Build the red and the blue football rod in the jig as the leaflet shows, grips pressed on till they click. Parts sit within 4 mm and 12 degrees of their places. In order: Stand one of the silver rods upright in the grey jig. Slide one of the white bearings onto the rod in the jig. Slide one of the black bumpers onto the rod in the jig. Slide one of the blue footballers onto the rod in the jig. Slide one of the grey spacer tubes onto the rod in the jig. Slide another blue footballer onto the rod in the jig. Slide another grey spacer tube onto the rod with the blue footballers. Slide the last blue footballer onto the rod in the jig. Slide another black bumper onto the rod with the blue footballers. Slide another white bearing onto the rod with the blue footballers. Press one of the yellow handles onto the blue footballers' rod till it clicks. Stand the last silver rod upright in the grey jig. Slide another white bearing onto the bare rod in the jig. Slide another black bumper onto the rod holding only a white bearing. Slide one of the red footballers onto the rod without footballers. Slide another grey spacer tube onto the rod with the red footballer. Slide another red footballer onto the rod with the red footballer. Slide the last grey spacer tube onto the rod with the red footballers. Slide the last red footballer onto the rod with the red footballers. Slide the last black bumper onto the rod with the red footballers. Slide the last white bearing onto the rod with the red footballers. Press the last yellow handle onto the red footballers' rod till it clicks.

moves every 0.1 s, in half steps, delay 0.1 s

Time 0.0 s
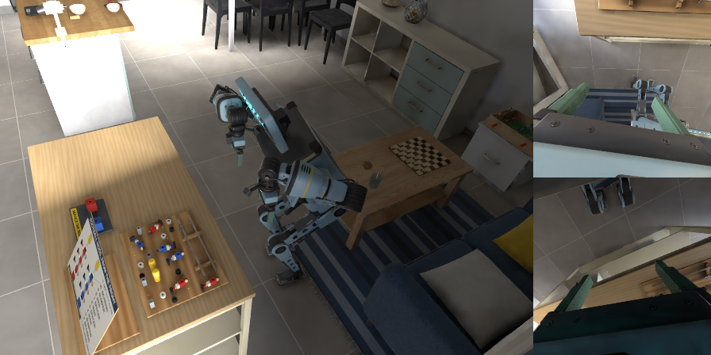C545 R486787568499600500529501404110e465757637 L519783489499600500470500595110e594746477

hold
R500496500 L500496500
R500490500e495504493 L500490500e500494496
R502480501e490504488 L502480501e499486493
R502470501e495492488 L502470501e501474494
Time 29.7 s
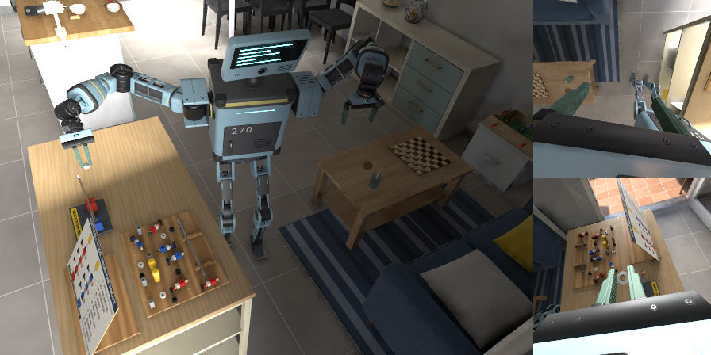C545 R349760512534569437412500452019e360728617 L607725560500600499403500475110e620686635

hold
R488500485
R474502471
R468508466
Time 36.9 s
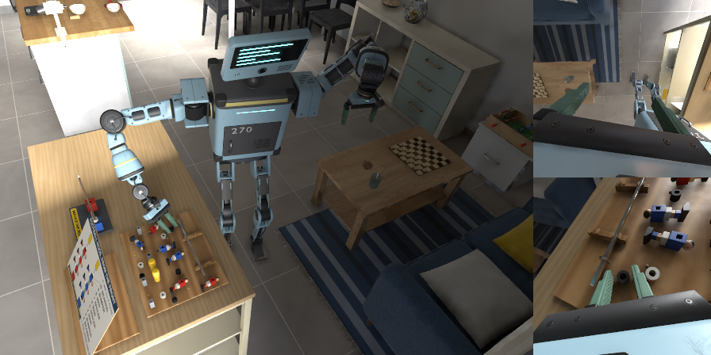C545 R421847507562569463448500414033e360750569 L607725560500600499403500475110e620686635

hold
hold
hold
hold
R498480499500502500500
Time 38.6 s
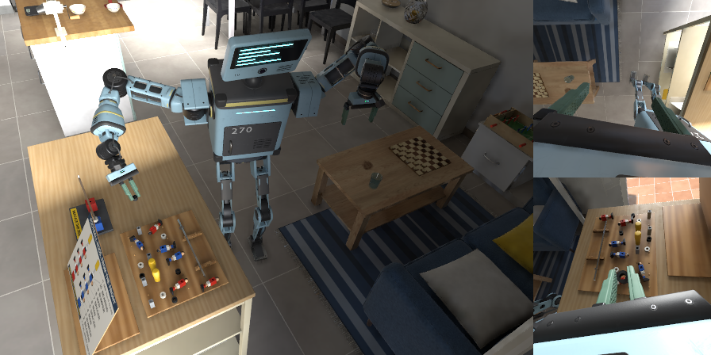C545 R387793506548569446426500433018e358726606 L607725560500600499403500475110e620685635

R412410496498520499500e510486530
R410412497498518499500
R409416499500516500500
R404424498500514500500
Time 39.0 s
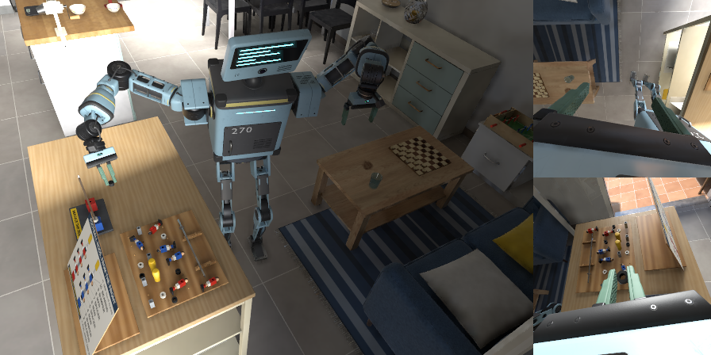C545 R368773505540569440417500445018e360722612 L607725560500600499403500475110e620686635

R403434496500510500500
R414458497500506500500
R431484499
R458510499
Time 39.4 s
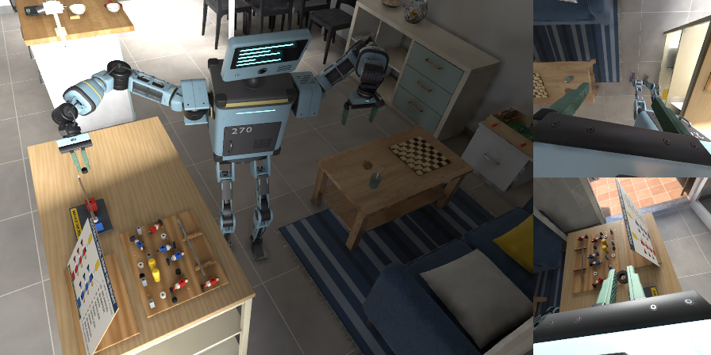C545 R347759505535569437413500452018e360721609 L607725560500600499403500475110e620686635

R482528500
R496530500
R500524500
R500520500
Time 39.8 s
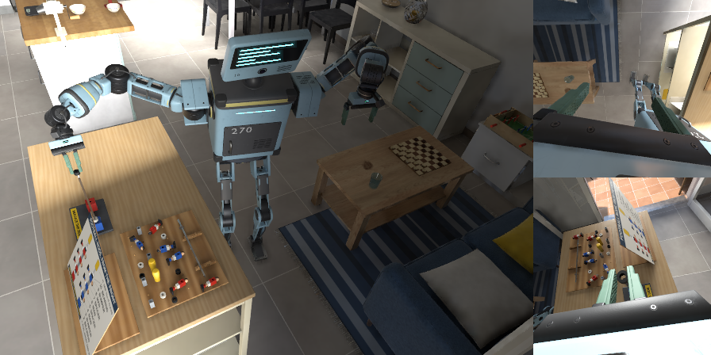C545 R341762505535569437412500452018e359723607 L607725560500600499403500475110e620686635

R501518498
R501512498
R500504500
hold
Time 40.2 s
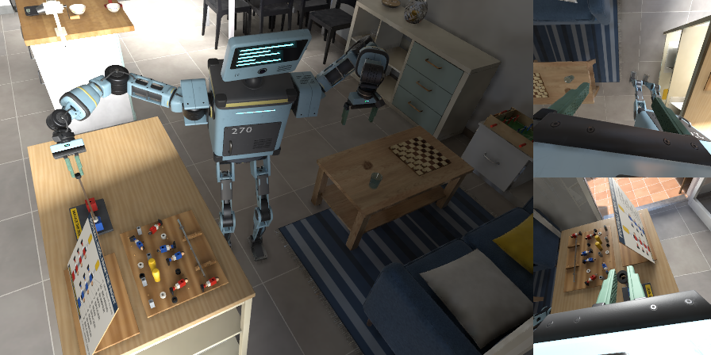C545 R342767505535569437412500452018e358724607 L607725560500600499403500475110e620686635

hold
hold
R500520500
R500542500
R500568500
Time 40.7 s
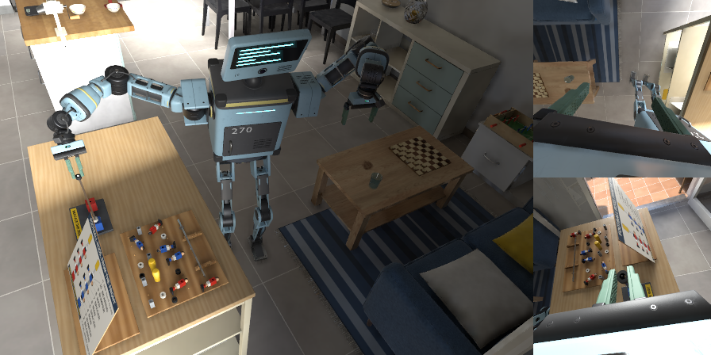C545 R341768505535569437412500452018e358725607 L607725560500600499403500475110e620686635

R500590500
R500602500
R500606500
R500608500
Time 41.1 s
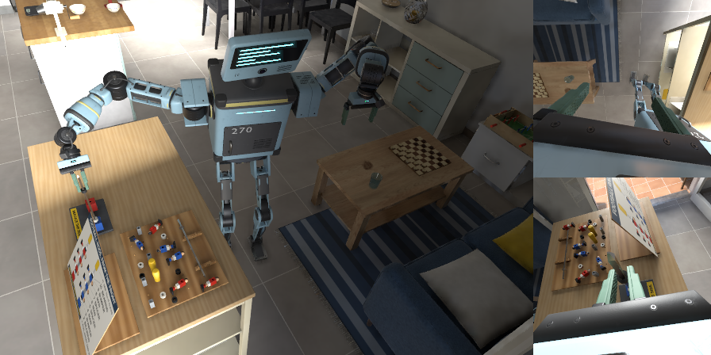C545 R342790505535569437413500452018e357730605 L607725560500600499403500475110e620686635

R500608500
R499608502e494548477
R499606502
R500592500
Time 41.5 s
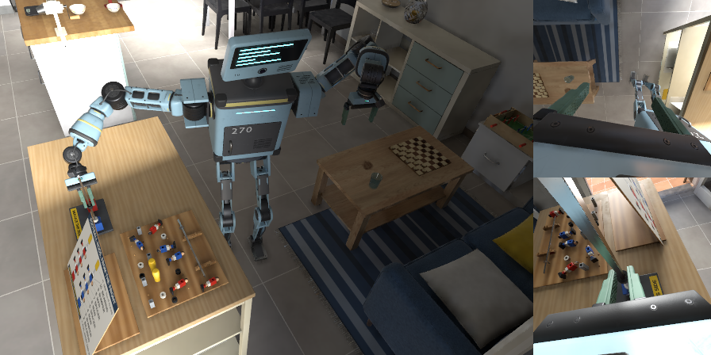C545 R342814505536569437413500451018e356740600 L607725560500600499403500475110e620686635

R500576500
R500552500
R499532502
R499516502
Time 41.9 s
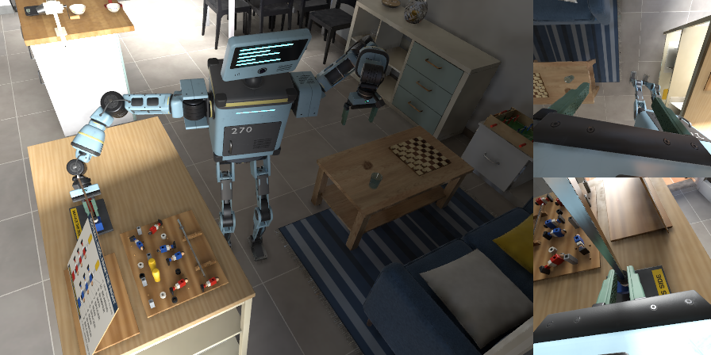C545 R342829505535569437413500452018e355747594 L607725560500600499403500475110e620685635

R500504500499500502513
hold
R500502500502500501500
hold
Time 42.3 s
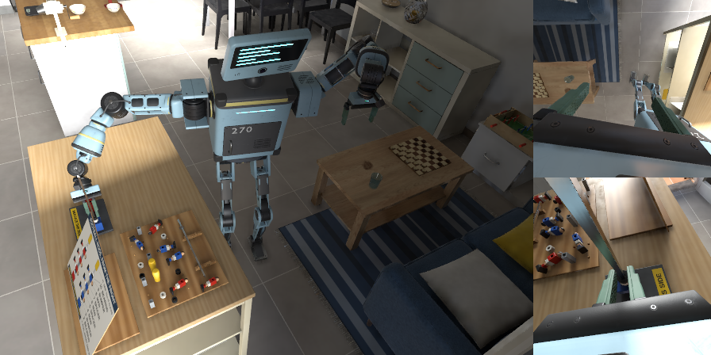C545 R342830505535569436413499452018e355747593 L607725560500600499403500475110e620685635

hold
hold
hold
hold
R493490514
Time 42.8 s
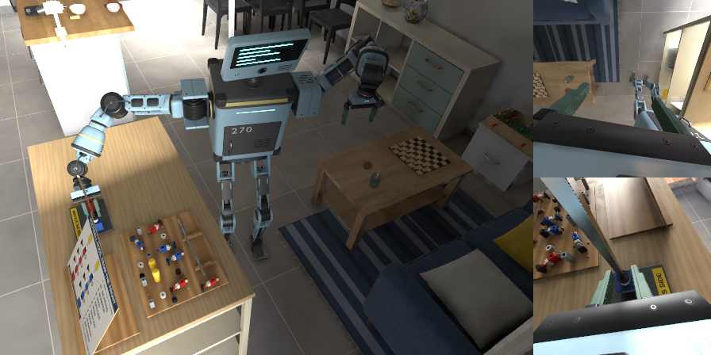C545 R342830505535569437413500452031e355747593 L607725560500600499403500475110e620685635

R486480529
R486474545
R501470552500496500500
R532474552500494500500
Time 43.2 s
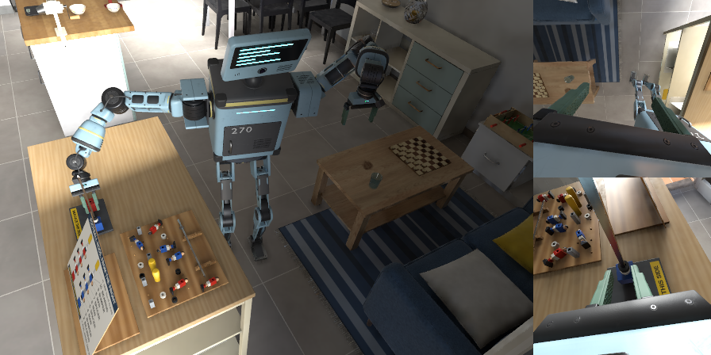C545 R340825513535569437413499451031e355745599 L607725560500600499403500475110e620685635

R568480543500492500497
R595488521500488500500
R608496499499486497500
R611504476499484497500
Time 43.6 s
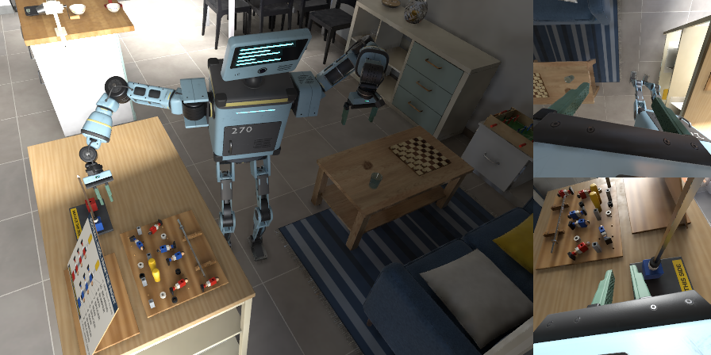C545 R356822520539569440416499445028e357739610 L607725560500600499403500475110e620685635

R606508455500484500500
R596510434500484500500
R584512424501486498500
R571516413500486500500
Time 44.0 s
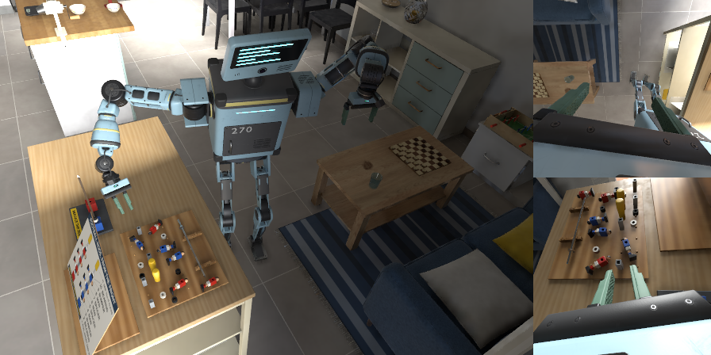C545 R376823511545569444423499437028e356738602 L607725560500600499403500475110e620685635

R561518407500488500500
R547522412500492500500
R533526422500496500500
R517526448
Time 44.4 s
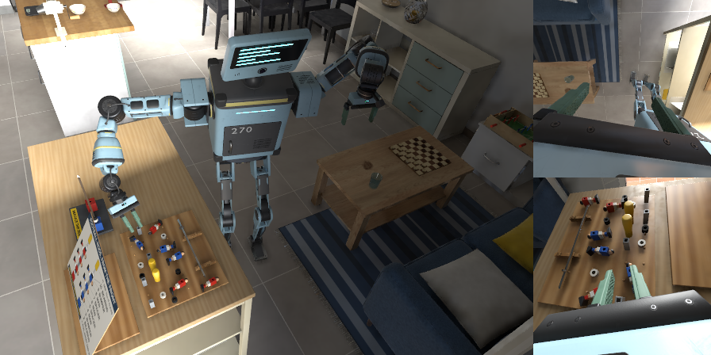C545 R390828489551569449429500430028e357743581 L607725560500600499403500475110e620685635

R507522472
R503514490
hold
R500500500
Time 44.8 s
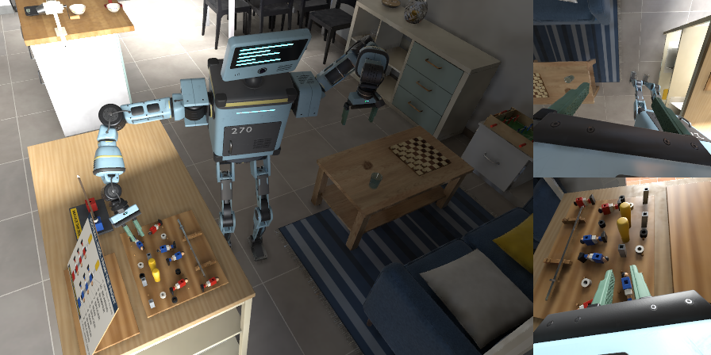C545 R392832483551569449429500430028e359747572 L607725560500600499403500475110e620685635

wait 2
R500518500
R500538500
R500548500500498500500
R499552502
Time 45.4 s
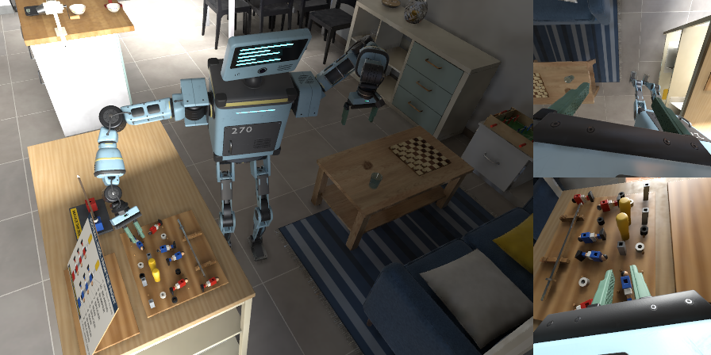C545 R392836483551569449429500429028e360749570 L607725560500600499403500475110e620685635

R499542502
R500530500
R500514500
R500504500
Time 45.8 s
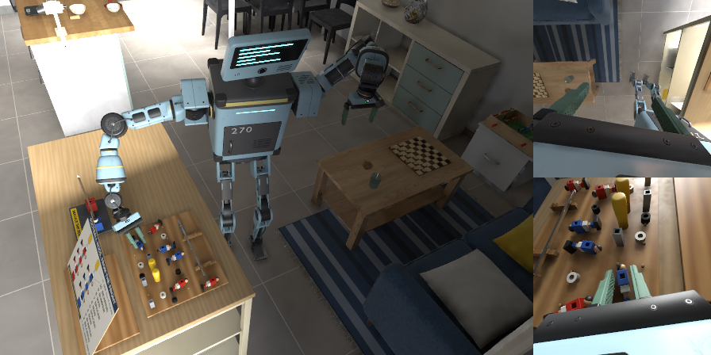C545 R392845483551569449430500429028e362752565 L607725560500600499403500475110e620685635

hold
R500500500500500500471
hold
hold
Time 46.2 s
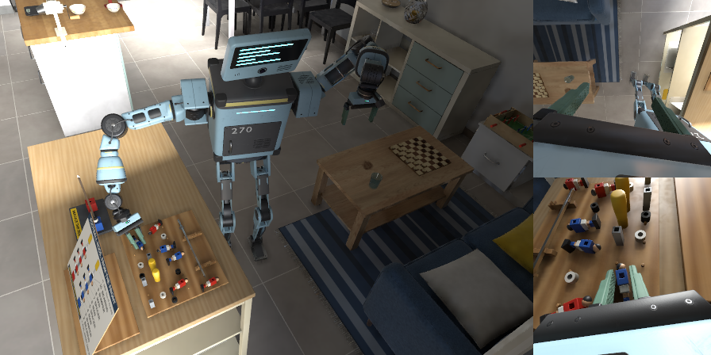C545 R392845483551569449430499429026e362753565 L607725560500600499403500475110e620685635

hold
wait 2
R499480502500502500500
R497458505
R493434519500502500500
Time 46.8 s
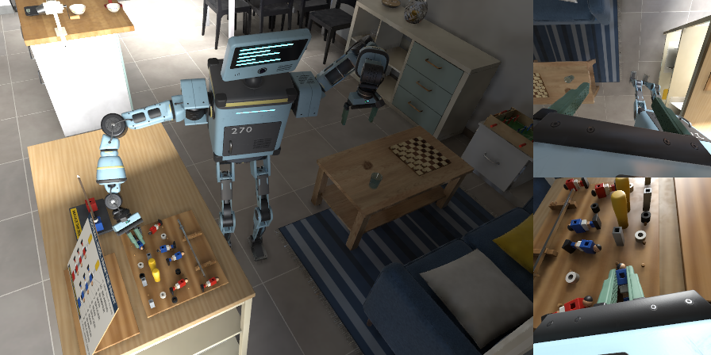C545 R392845483551569449430500429017e361752566 L607725560500600499403500475110e620685635

R490418533500504500500
R483408547500508500500e477460594
R476402555500508500500
R469402556501508498500
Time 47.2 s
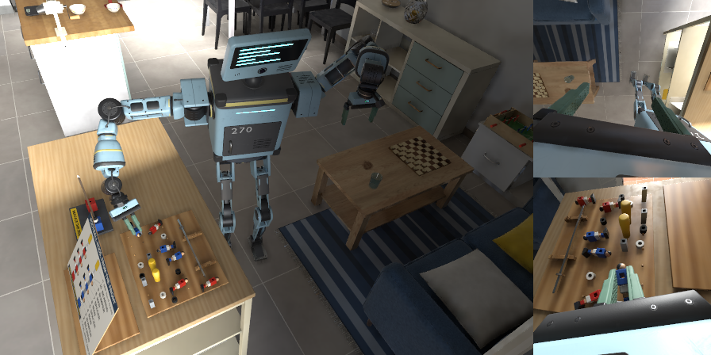C545 R389827490548569446426499432017e357743581 L607725560500600499403500475110e620685635

R463402555501510498500
R459402551500510500500
R455402544500510500500
R448404536501510498500
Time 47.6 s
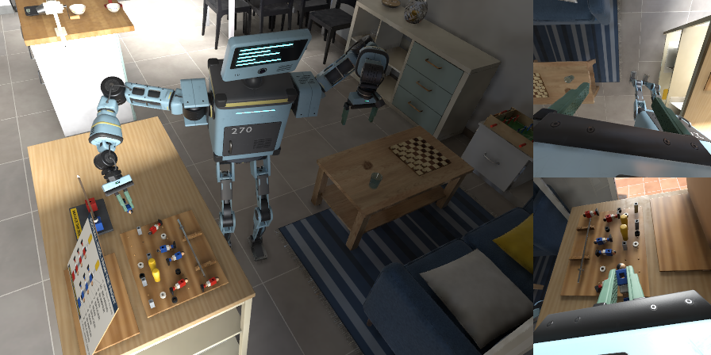C545 R381805502544569443421499438017e356732602 L607725560500600499403500475110e620685635

R442404531501512498500
R437404522500510500500
R434404516500510500500
R428408506500510500500
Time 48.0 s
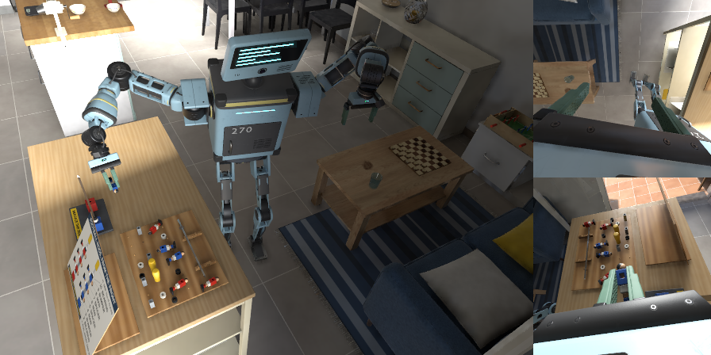C545 R369783509539569439416499445017e360723615 L607725560500600499403500475110e620685635

R426412496500508500500
R424420486500506500500
R425434480498506499500
R437458479
